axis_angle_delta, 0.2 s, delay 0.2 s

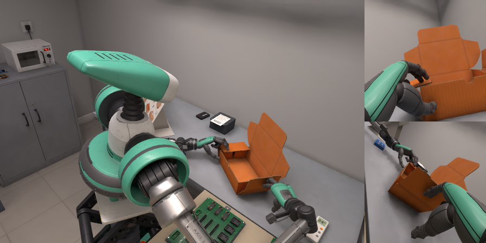R 502 -261 97, 24 42 -88, 23 85 47, 83, tips 15 1 126, 23 97 127, 7 101 126, -10 40 65, -21 39 58. L 502 74 69, 58 -66 -49, -65 -1 -76, 53, tips 15 -13 125, 24 -80 126, 6 -81 125, -10 -40 66, -21 -39 60. Base. Camera -129 -663 843, 39 75 -54, 90 -44 5

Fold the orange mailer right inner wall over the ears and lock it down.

right position: 2.1 7.2 0.2; rotation: 0.90 0.20 0.39 12.3; gripper: 4.3; thumb: 0.1 2.8 -0.2; index: 0.0 -1.4 0.0; middle: 0.0 -1.5 -0.1; ring: 0.0 0.0 -0.4; little: 0.1 0.0 -0.3
left position: 0.1 0.0 -1.7; rotation: 0.17 0.98 -0.02 2.9; gripper: 3.8; thumb: 0.0 0.0 0.0; index: 0.0 0.0 0.0; middle: -0.2 2.8 -0.8; ring: 0.0 0.0 0.0; little: 0.0 0.0 0.0
base: 0.0 0.0 0.0
